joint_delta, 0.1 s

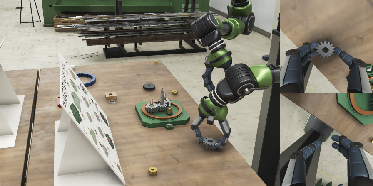R joints -41 -27 131 41 -99 101, 193 -29 114, 0 0 -100, 62 -78 0, 28, tips 0 -23 145, 12 22 147, -12 22 146. L joints -1 -34 120 26 -54 138, 299 178 24, 0 0 -100, 83 -56 0, 41, tips 0 29 145, 12 -29 146, -12 -29 146. Torso joints 761. Base. Camera 728 1075 622, -19 -89 -41, -98 21 0

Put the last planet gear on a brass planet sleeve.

R500500500500500500499t500500500i500500500m500501500 L456517542506429487485t500487497i500510497m500511497 B500500500
